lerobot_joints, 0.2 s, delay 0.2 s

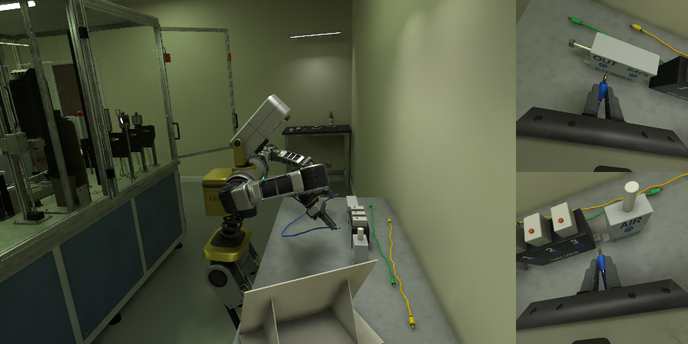R joints 107 10 -111 125 -120 87 124, 395 -17 112, 64 -7 -77, -10 -99 0, 12. L joints 105 93 -111 137 -124 64 58, 398 342 112, 59 4 -81, 9 -100 2, 12. Torso joints 402. Base. Camera 375 -1291 704, -20 94 -27, 98 19 -7
{"right_j1.pos": 107.4, "right_j2.pos": 10.5, "right_j3.pos": -110.8, "right_j4.pos": 124.8, "right_j5.pos": -120.3, "right_j6.pos": 87.0, "right_j7.pos": 124.5, "right_grip.pos": 11, "left_j1.pos": 105.1, "left_j2.pos": 92.9, "left_j3.pos": -110.7, "left_j4.pos": 136.7, "left_j5.pos": -123.5, "left_j6.pos": 63.7, "left_j7.pos": 57.5, "left_grip.pos": 11, "t1.pos": 401.5, "forward.pos": 0.0, "left.pos": 0.0, "turn_left.pos": 0.0}

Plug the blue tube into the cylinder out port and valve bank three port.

{"right_j1.pos": 102.6, "right_j2.pos": 2.9, "right_j3.pos": -114.5, "right_j4.pos": 115.7, "right_j5.pos": -125.9, "right_j6.pos": 81.4, "right_j7.pos": 122.0, "right_grip.pos": 0, "left_j1.pos": 99.8, "left_j2.pos": 93.0, "left_j3.pos": -116.5, "left_j4.pos": 132.9, "left_j5.pos": -134.5, "left_j6.pos": 51.0, "left_j7.pos": 56.0, "left_grip.pos": 0, "t1.pos": 401.8, "forward.pos": -0.1, "left.pos": 0.0, "turn_left.pos": 0.0}
